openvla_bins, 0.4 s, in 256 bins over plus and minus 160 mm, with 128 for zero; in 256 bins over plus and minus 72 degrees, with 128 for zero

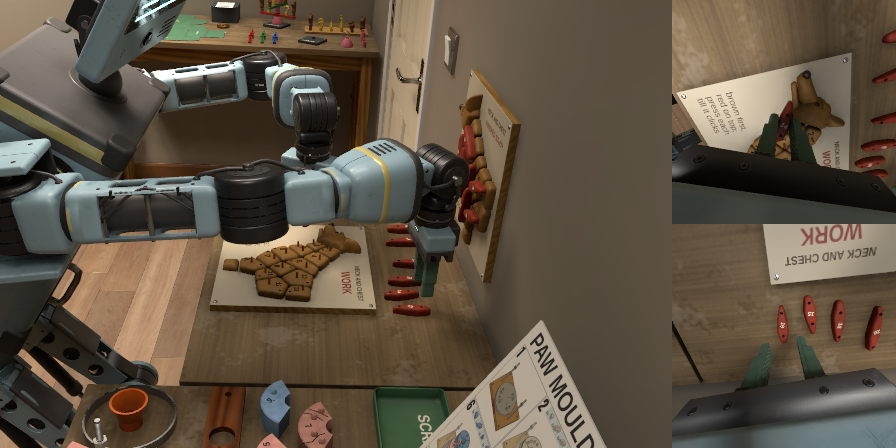R 149 99 1170, -6 88 48, -16 -48 86, 36. L -50 -21 1347, -5 88 48, 92 23 -32, 17. Camera 695, 6 -88 -47

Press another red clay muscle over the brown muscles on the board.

128 128 128 128 128 128 82 125 141 106 125 173 153 0
